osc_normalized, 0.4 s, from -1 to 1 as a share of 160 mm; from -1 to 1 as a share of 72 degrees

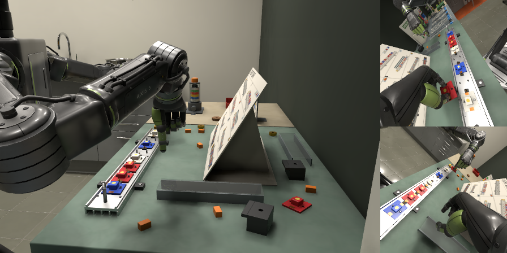R 398 -203 129, 0 -1 -100, 18 98 -1, 15, tips 15 25 124, 15 68 125, 7 43 74, -10 40 66, -21 39 60. L 453 175 99, 0 0 -100, 7 100 0, 7, tips 15 -31 124, 16 -62 125, 6 -45 63, -10 -42 56, -22 -42 51. Base. Camera 306 -889 368, 22 94 -28, 97 -22 0

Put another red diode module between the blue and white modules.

[0.000, 0.000, 0.000, 0.000, 0.000, 0.000, 0.68, 0.000, 0.000, 0.000, 0.000, 0.000, 0.000, 0.000, 0.000, 0.000, 0.000, 0.000, 0.000, 0.000, 0.000, 0.000, -0.270, -0.104, -0.207, 0.000, -0.003, -0.184, 1.00, 0.000, 0.000, 0.000, 0.000, 0.000, 0.000, 0.000, 0.000, 0.000, 0.000, 0.000, 0.000, 0.000, 0.000, 0.000, 0.000, 0.000, 0.000]
